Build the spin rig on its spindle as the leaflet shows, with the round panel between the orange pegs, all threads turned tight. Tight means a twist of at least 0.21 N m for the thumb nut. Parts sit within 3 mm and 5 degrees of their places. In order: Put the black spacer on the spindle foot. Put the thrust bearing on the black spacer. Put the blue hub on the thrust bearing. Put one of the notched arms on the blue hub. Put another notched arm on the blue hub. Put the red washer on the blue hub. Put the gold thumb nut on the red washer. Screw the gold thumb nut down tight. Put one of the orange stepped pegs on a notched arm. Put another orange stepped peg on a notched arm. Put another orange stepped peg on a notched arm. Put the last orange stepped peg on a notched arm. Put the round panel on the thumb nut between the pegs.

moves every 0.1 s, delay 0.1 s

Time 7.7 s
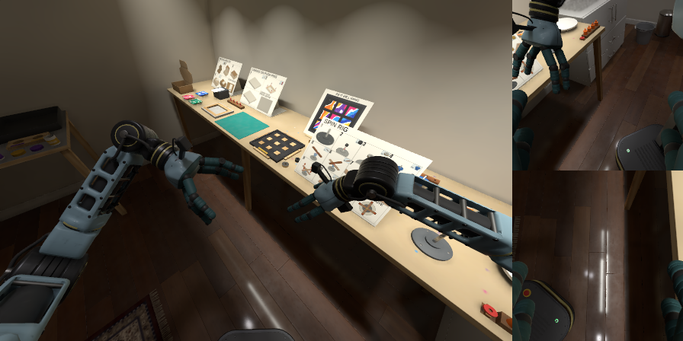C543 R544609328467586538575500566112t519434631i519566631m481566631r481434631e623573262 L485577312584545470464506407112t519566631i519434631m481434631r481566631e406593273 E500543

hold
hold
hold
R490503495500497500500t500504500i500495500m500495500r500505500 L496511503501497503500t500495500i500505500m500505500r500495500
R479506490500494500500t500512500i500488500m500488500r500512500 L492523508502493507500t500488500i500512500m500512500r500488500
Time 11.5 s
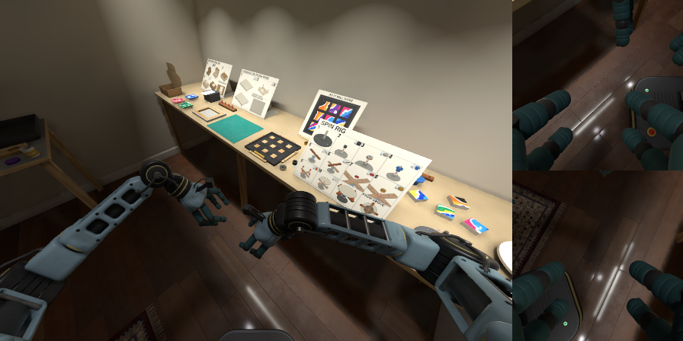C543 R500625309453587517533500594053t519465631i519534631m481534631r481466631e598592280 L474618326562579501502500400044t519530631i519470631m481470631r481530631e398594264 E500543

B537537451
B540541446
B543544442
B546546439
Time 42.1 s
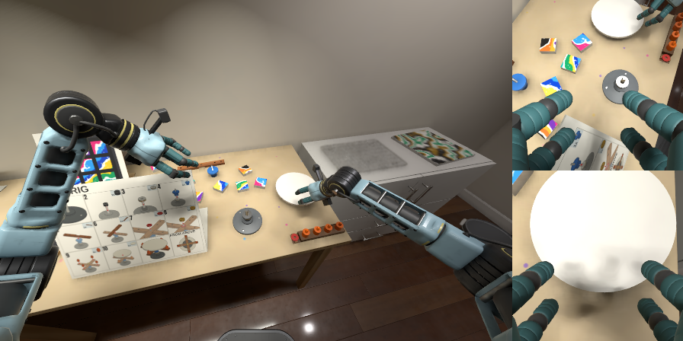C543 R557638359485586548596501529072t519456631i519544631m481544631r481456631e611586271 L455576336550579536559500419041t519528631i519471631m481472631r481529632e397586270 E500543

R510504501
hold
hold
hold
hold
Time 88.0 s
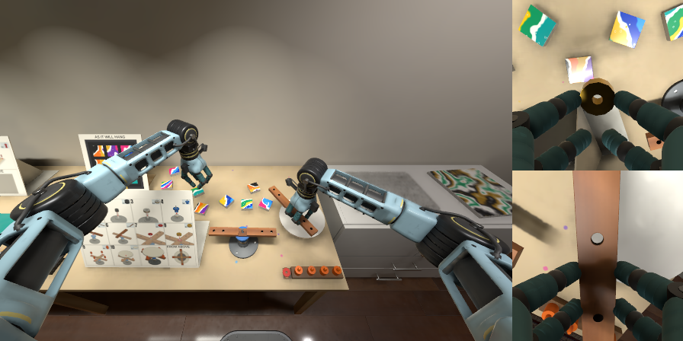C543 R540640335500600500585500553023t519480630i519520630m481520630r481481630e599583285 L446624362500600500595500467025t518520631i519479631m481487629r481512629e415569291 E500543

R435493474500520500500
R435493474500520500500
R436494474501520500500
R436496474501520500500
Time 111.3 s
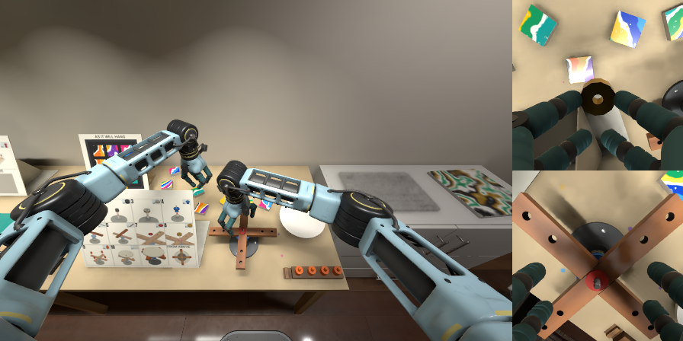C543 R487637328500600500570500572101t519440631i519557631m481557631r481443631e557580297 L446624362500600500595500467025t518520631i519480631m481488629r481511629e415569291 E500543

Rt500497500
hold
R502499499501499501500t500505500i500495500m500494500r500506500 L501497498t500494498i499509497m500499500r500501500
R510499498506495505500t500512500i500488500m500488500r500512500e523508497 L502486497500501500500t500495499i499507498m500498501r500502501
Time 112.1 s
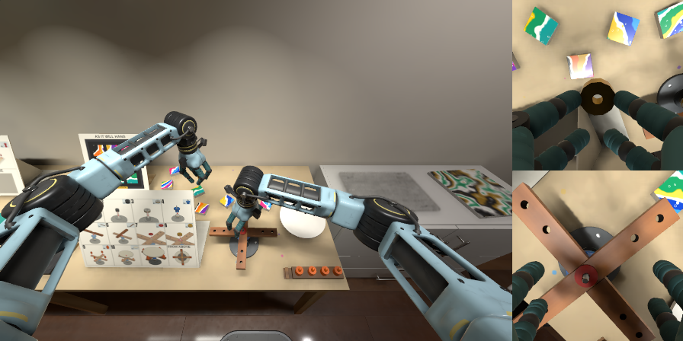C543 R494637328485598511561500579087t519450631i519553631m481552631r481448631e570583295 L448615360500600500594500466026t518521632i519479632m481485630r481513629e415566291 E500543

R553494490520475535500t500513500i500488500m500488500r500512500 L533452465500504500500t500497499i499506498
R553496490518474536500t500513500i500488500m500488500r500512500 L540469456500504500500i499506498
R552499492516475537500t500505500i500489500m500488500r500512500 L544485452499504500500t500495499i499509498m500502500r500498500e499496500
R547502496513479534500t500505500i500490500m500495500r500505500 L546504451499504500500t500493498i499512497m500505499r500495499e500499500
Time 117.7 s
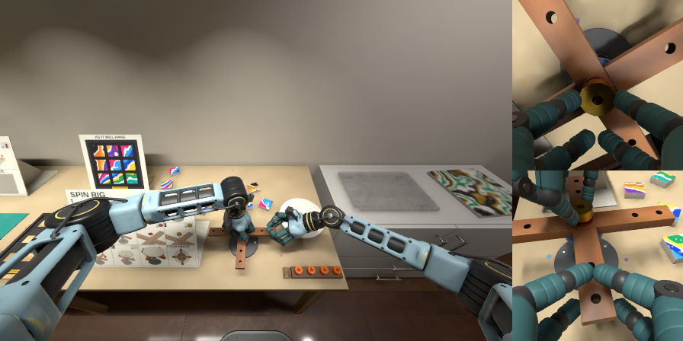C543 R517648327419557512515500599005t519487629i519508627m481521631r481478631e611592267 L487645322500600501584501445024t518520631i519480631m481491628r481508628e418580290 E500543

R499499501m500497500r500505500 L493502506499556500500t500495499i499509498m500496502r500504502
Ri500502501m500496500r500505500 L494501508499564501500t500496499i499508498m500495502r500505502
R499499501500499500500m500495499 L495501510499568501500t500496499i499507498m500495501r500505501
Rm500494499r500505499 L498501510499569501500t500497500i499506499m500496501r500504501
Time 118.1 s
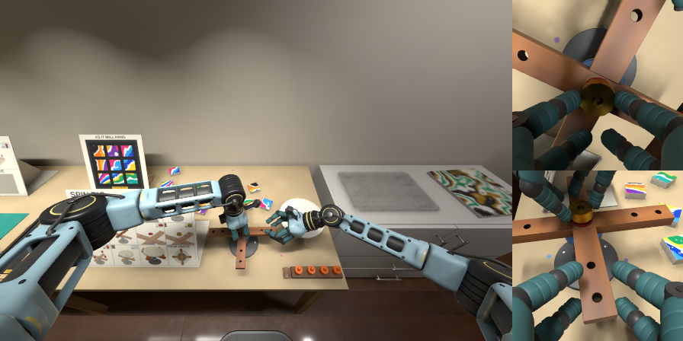C543 R517648327419557511514500599023t519481631i519519631m481522632r481479632e610592267 L486645324500600500538500408025t519520631i519479631m481487629r481512629e418578291 E500543

Rm500493499r500506499 L500501510500570501500t500496499i499506498
Rm500493498 L502501510500570500500t500494498i499509497m500502499r500498499
Rm500493498r500506498 L503501509500568500500i499510497
Rm500492498r500507498 L504501508499561500500i499511497m500503499r500497499
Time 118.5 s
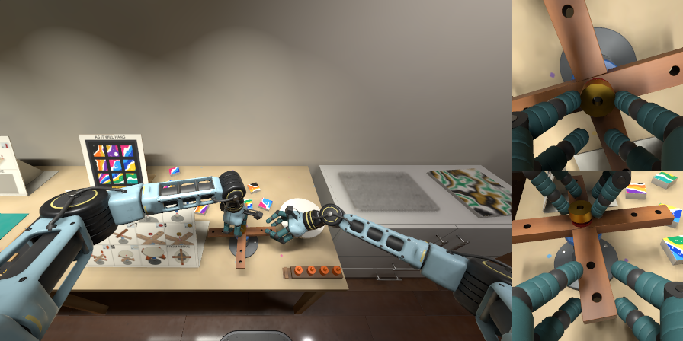C543 R517647327419557510513500599022t519481631i519519631m481522632r481479632e610592267 L486645328500600500455500411025t519520631i519480631m481486629r481513629e420574293 E500543

Rm500492497 L505501505500551501500t500492498i499513496m500505498r500495498
R500500499m500491497 L503501503500534501500t500491497i499515495m500506498r500494498
Rr500508497 Li499514495
Rm500491497 Lt500492498i499513496m500502500r500498500
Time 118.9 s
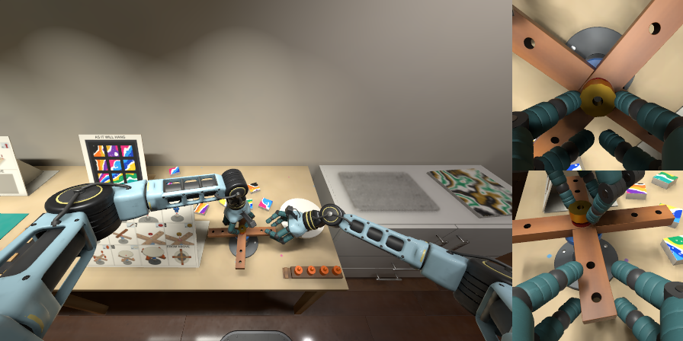C543 R516648327419557510513500599022t519481631i519519631m481521632r481479632e610592267 L487645329500600500422500438024t519520631i519480631m481490628r481508628e421573294 E500543

Rr500509497 Li499513496m500499500r500501500
Rm500490497 L499500499500501500500t500493499i499512497m500498501r500502501
Rr500510497 Lt500494498i499510497m500497501r500503501
Li499509497m500496501r500504501
Rm500489496r500511497 Lt500495499i499508498m500496501r500504501
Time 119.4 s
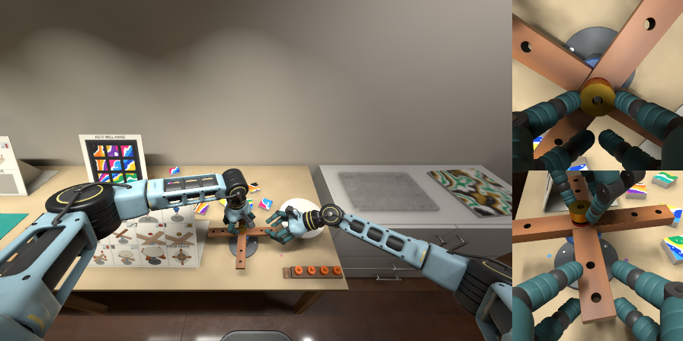C543 R517648327419557510513500599022t519481631i519519631m481521632r481479632e610592267 L487645329500600500419500441025t519520631i519479631m481489628r481510628e422572294 E500543

L500500499t500498500i499504499m500499500r500501500
Rr500512496 L500498499t500500501i500501500m500502499r500498499
Rm500489496 Lt500502500i500498500m500500499r500500499
Rm500488496 Lt500504500i500496500m500498500r500502500
Rr500512496 L499498498500493500500t500507500i500492500m500490502r500512502
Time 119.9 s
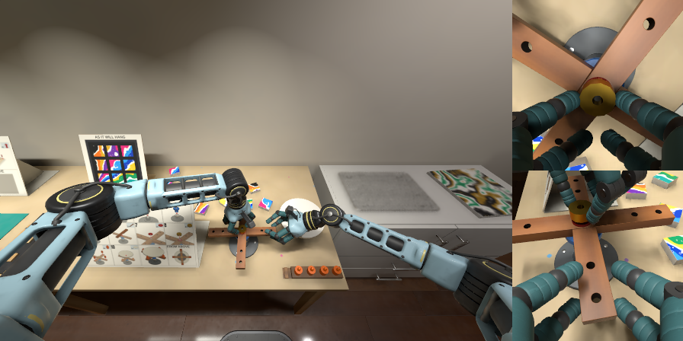C543 R517648327419557510513500599022t519481631i519519631m481521631r481479631e610592267 L487645329500600500419500441028t519522632i519478631m481488628r481511628e422572294 E500543

Rr500513496 L497499496500480500500i500494500m500488502r500513502
Rm500487496 L495499494500463500500t500502499i500498500m500489502r500512502
L494500492501447500500
Rm500486496r500514496 L495499490501436500500t500499500m500496501r500505501
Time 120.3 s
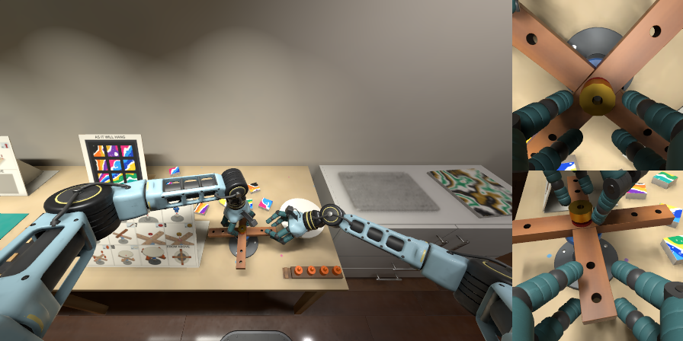C543 R517648327419557510513500599022t519481631i519519631m481521631r481479631e610592267 L486645328499600500437500423039t519527631i519472631m481477630r481523630e420573293 E500543

L496499489501431500500m500497501
Rm500486495 L498500488501429499500
Rm500485495r500515495 L500500488501428499500
L502500488501427499500
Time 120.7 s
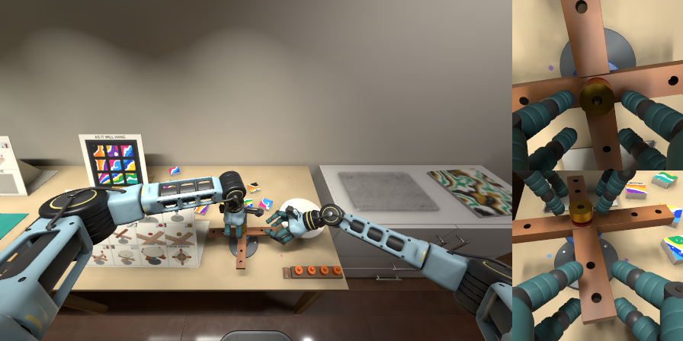C543 R517648327419557510513500599022t519481631i519519631m481521631r481479631e610592267 L485645325499600500507500400038t519527631i519473631m481473631r481527631e418576291 E500543

L504500488501427500500
Rm500484495r500516495 L506500490500427500500
L508500491500428500500
L510500494501428499500
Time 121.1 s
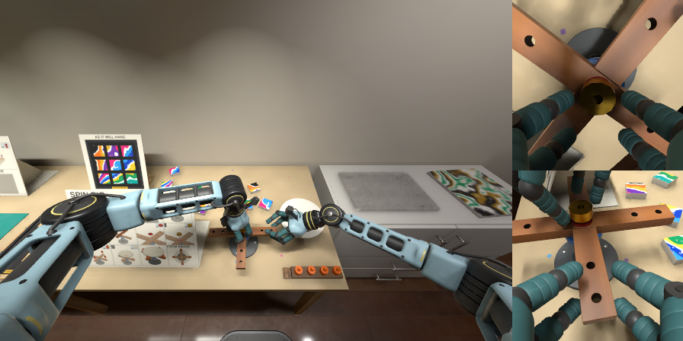C543 R517648327419557510513500599022t519481631i519519631m481521631r481479631e610592267 L487645322499600500577500437038t519527631i519473631m481473631r481527631e419579290 E500543

Rm500484494r500517495 L511499495501428500500
Rm500483494 L511499498501427500500
Rr500517494 L511499500501427500500
L510500502501427499500
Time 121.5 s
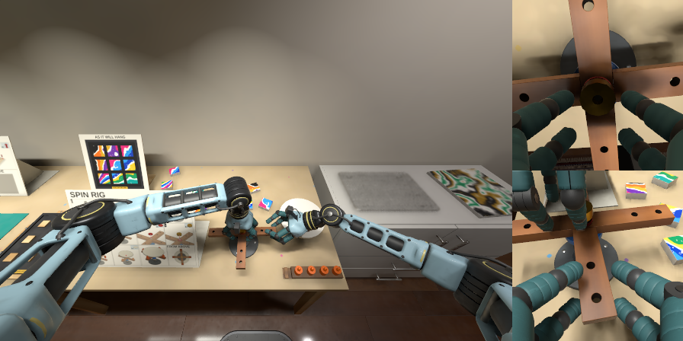C543 R517648327419557510513500599022t519481631i519519631m481521631r481479632e610592267 L490645321499600500600501502038t519527631i519473631m481473631r481527631e421582290 E500543

Rr500518494 L510500504501428500500
Rm500482494 L508500506501428500500e514516496
L507499508501428500500
Rm500482493r500519493 L505500509501427500500
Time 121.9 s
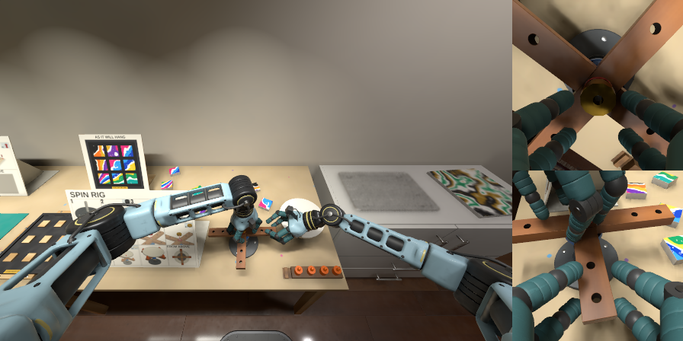C543 R517648327419557510513500599022t519481631i519519631m481521631r481479631e610592267 L493645322499600500567500574038t519527631i519473631m481473631r481527631e425586289 E500543

Rm500481493 L503500510501427499500
L500500510501427500500
L498499510501428500500
Rr500520493 L495500509501428500500
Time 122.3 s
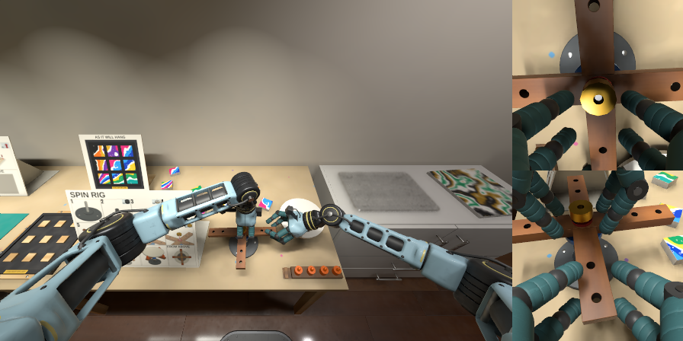C543 R517648327419557510513500599022t519481631i519519631m481521631r481479631e610592267 L494645326500600500483500598038t519527631i519473631m481473631r481527631e429592287 E500543

Rm500480492 L493499509501428500500
L491500507501428500500
L490499506501428500500
Rr500521492 L490500503501432500500
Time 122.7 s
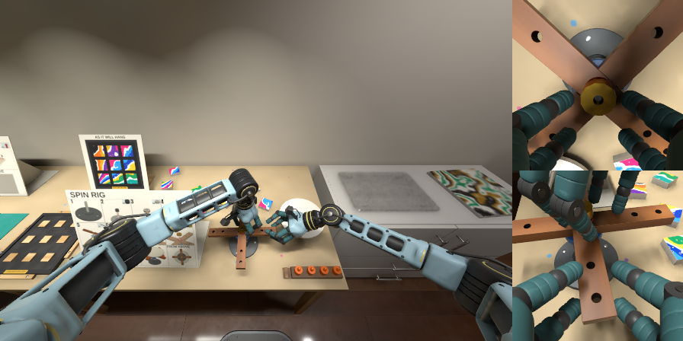C543 R517648327419557510513500599022t519481631i519519631m481521631r481479631e610592267 L493645329500600500423500564038t519527631i519473631m481473631r481527631e430594286 E500543

Rm500479492 L490500501501441500500
L492500500501456500500
L495500500501474500500
Rr500522492
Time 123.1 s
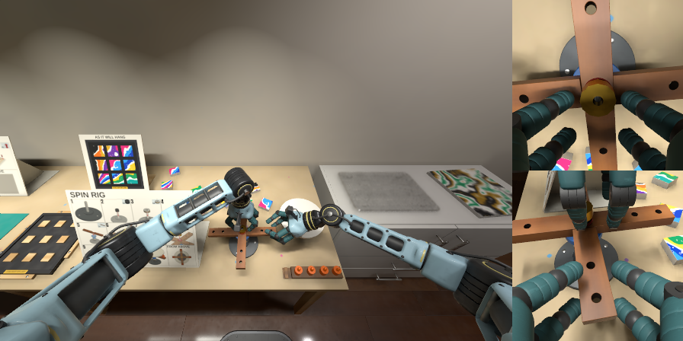C543 R517648327419557510513500599022t519481631i519519631m481520631r481479631e610592267 L490645330500600500400500501038t519527631i519473631m481473631r481527631e430598283 E500543

hold
Rm500478491
Rr500522491
Rr500523491 Lt500494500i500505500m500505500r500496500
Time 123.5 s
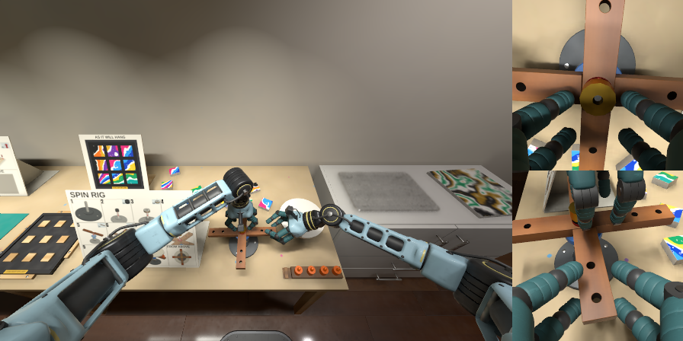C543 R517648327419557510513500599022t519481631i519519631m481520631r481479631e610592267 L489645330499600500400500490038t519527631i519473631m481473631r481527631e430599283 E500543

L500499500
Rm500477491 L500499501t500494500i500505500m500505500r500496500
L500499501499500499500t500495500i500505500m500505500r500496500
Lt500499499i500505500m500505500r500496500
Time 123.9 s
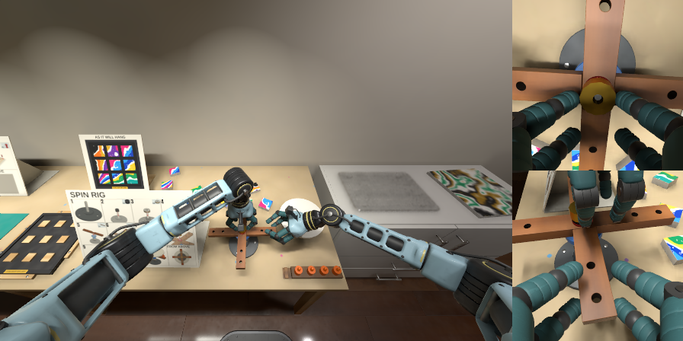C543 R517648327419557510513500599022t519481631i519519631m481520631r481480631e610592267 L489645331500600500400500490027t519521632i519478631m481479631r481522631e431599283 E500543

Rm500477490r500524490 L500501500t500500499i500501500r500496500
Rm500476490 L500502500500503500500t500493498i500506498m500506498r500495499
L502502499500514500500t500484495i500518493m500516493r500484494
L504501499500529500500t500478491i500528487m500526487r500475488
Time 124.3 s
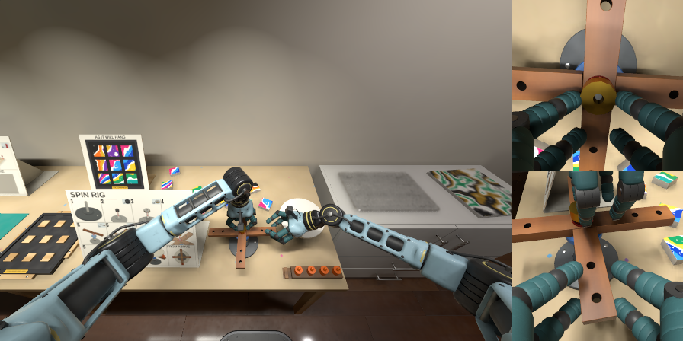C543 R517648327419557510513500599022t519481631i519519631m481520631r481480631e610592267 L490645331500600500400500492025t519521631i519480631m481484630r481518630e431598283 E500543

Rr500525490 L507501498500547500500t500479491i500529486r500478489
Rm500475490 L509500497500560500500t500482493i500526488m500510495r500490495
L510500494500569500500t500485495i500523491m500506498r500494498
Rm500475489 L509500492500572500500t499486496i500521492m500504499r500496499e499490507
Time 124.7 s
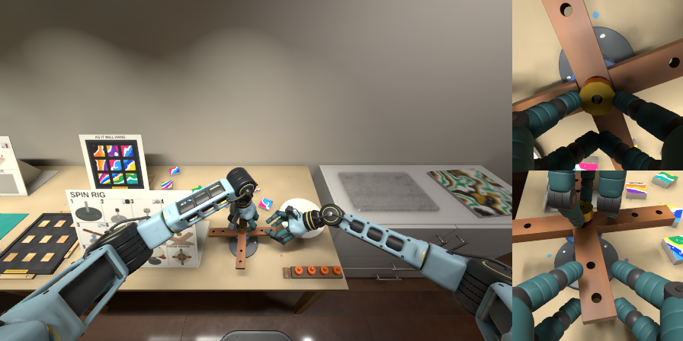C543 R517648327419557510513500599022t519481631i519519631m481520631r481480631e610592267 L492645330500600500414500551023t519519630i519480631m481495626r481507626e431595286 E500543

Rr500525489 L507500490500574499500t499487496i500519493m500503499r500497499
Rr500526489 L505500489500574499500t500488496i500517494m500501499r500498499
Rm500474489 L502501488500574500500t500490497i500515495m500499500r500501500
L500501488500574500500t500491498i500513496m500498501r500502501
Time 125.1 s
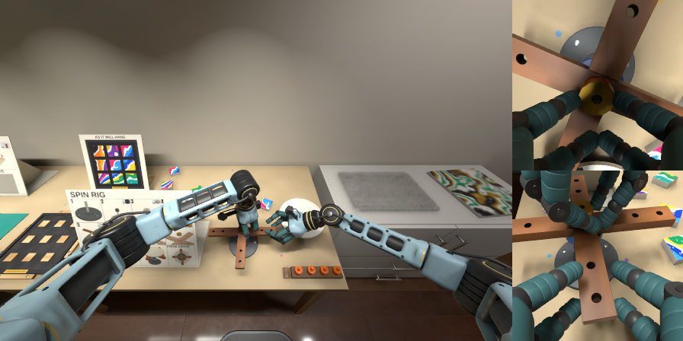C543 R517648327419557510513500599022t519481631i519519631m481520631r481480631e610592267 L495645327500600500479500598024t519519631i519479631m481494626r481508627e429591288 E500543

L497501488500574500500t500492498m500498501r500502501
L495501489499575500500i500513496m500498501
Rm500474488 L493501490499575500500t500493498i500512496m500498501r500502501
Rm500473488r500527488 L491501491499575500500m500497501r500503501
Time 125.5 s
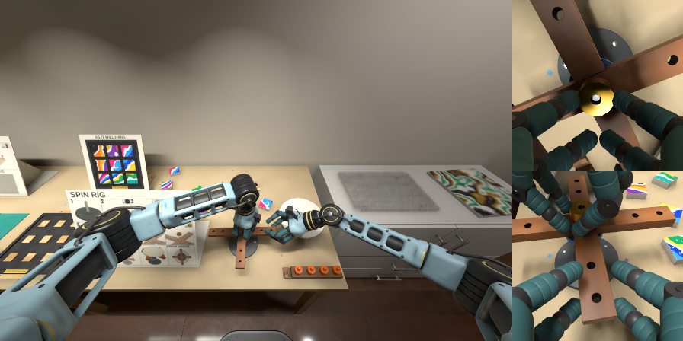C543 R517648327419557510513500599022t519481631i519519631m481520631r481480631e610592267 L494645324500600500549500587024t519519631i519479631m481492627r481510628e426588289 E500543

L489501493499574500500t500494499i500511497
L488501495499574500500
L487501498500574500500t500494498i500512497
Rr500528488 L486501501499575500500
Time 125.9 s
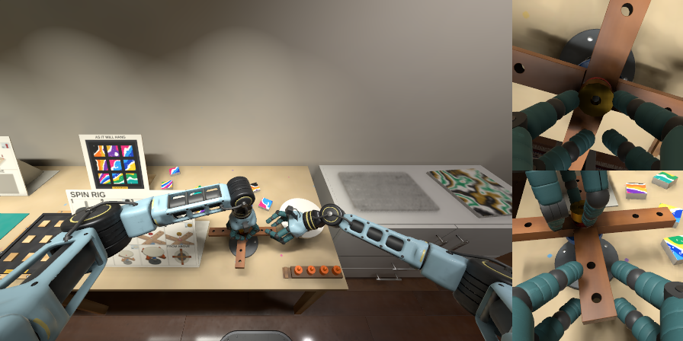C543 R517648327419557510513500599022t519481631i519519631m481520631r481480631e610592268 L491645322500600500599500512025t519519631i519478631m481490628r481512629e422583290 E500543

L487501504499575500500
Rm500472487 L488501505499574500500i500512496
L490501508499574500500t500492498i500515495m500503499r500497499
Rr500528487 L491501509499574500500t500490497i500516495m500504498r500496498
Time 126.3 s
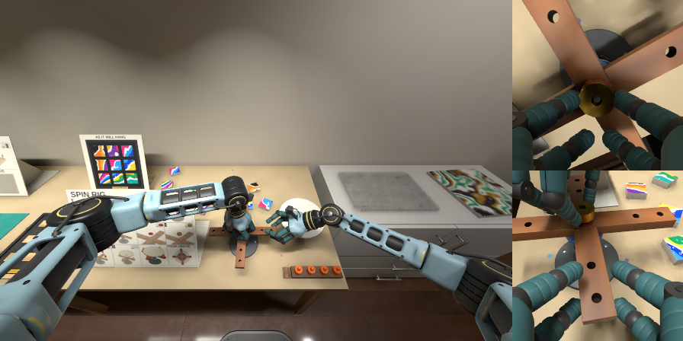C543 R517648327419557510513500599022t519481631i519519631m481520631r481480631e610592268 L487645322500600500582500443024t519519631i519479631m481490628r481512629e419580291 E500543

L494501511500574500500i500516495m500505498r500495498
Rr500529487 L496501512500574500500m500503499
Rm500471487 L498501513500575500500i500515495m500501500r500499500
L500500512499573500500
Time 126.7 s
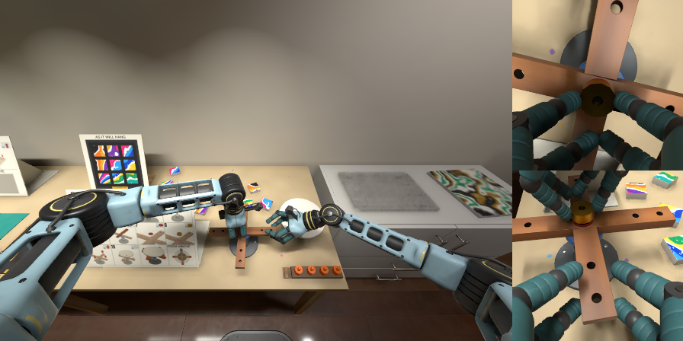C543 R517648327419557510513500599022t519481631i519519631m481520631r481480631e610592268 L485645326500600500514500401024t518520631i519480631m481494627r481508627e418576292 E500543

L502501511500565500500t500490497i500513495m500499500r500501500
Rm500471486 L504501509500554500500t500491497i500513496r500501500
L503501505500536500500m500499500r500502500
Rm500470486r500530486 Lt500490497r500501500
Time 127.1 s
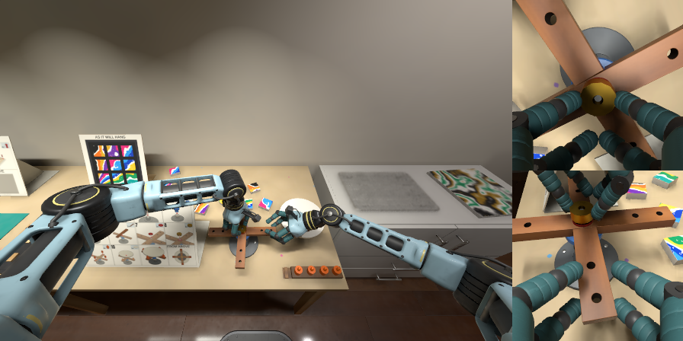C543 R517648327419557510513500599022t519481631i519519631m481520631r481480631e610592267 L486645329500600500446500416024t519520631i519480630m481493627r481509627e420573293 E500543

L501500501t500488497i500516495m500502499r500497499
Lt500487496i500518493m500504498r500495498
hold
Lt500488496i500517494r500498499
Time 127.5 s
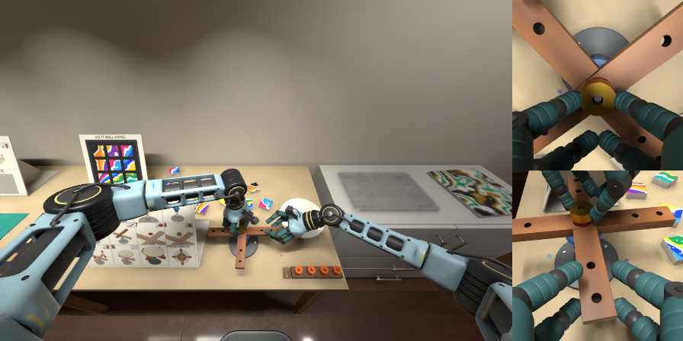C543 R517648327419557510513500599022t519481631i519519631m481520631r481480631e610592267 L486645329500600499437499422024t519520631i519480631m481494626r481508627e421573294 E500543

Rm500469485 L500500500t500494499i500509498m500501500r500499500
Rr500531486 L500498500t500499500i500499500m500499500r500501500
Lt500502500i500498500m500497500r500503500
L500498500t500504500i500496500m500496501r500504501
Rr500531485 L499498499501492500500t500507499i500493500m500488502r500511502
L498499496501479500500t500507499i500495500m500485503r500513503
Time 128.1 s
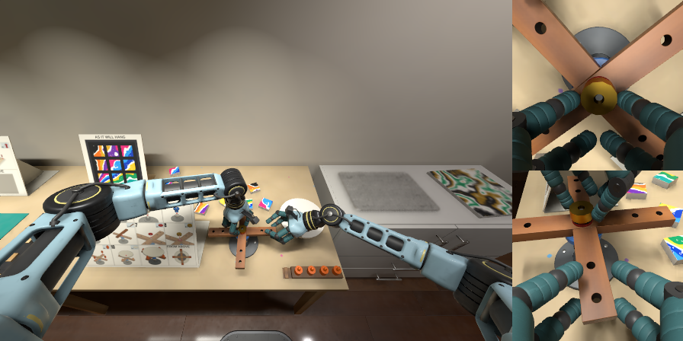C543 R517648327419557510513500599022t519481631i519519631m481520631r481480631e610592267 L486645329500600499437500422031t519524631i519477631m481491627r481511627e421573293 E500543

L497499493501462500500t500503500m500486503r500513503
Rm500468484 L496500490500445500500m500490502r500509502
Rr500532485 L497500489500434500500t500498500m500494502
L499500488500429500500r500503501
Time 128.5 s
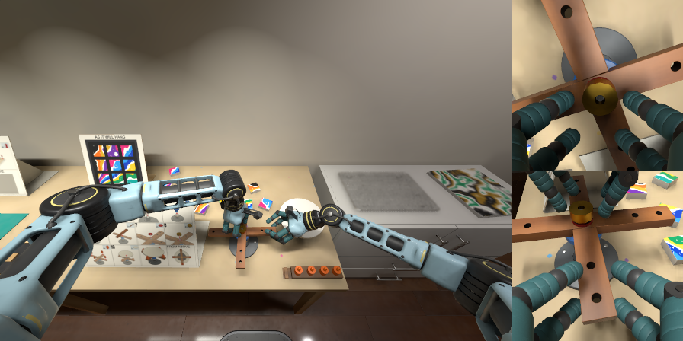C543 R517648327419557510513500599022t519481631i519519631m481520631r481480631e610592267 L485645327500600500476500403039t519528631i519473631m481476630r481524630e419573293 E500543

L502499487500427500500t500499500m500498501e498513495
L503499488501426500500
Rm500467484r500532484 L505500489501425500500r500501500
L507500491501425500500
